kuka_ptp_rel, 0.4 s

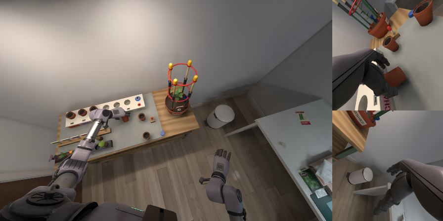R joints -43 22 133 150 47 -160, 281 -314 171, 24 -51 -83, 97 11 21, 96, tips 15 -12 123, 26 105 124, 5 106 125, -16 106 122, -40 102 103. L joints 0 32 81 64 -57 -72, 438 423 71, 14 9 -99, -60 80 -1, 68, tips 15 -5 125, 24 -88 126, 5 -88 126, -11 -40 66, -27 -38 59. Torso joints 674. Base. Camera 217 14 924, 39 9 -92, 23 -97 0

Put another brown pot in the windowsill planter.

R: PTP_REL {A1 0.04, A2 -0.06, A3 -0.02, A4 0.01, A5 -0.02, A6 -0.06}
L: PTP_REL {A1 2.05, A2 -1.94, A3 -5.56, A4 0.30, A5 1.13, A6 -4.41}
L: GRIP(68.6)
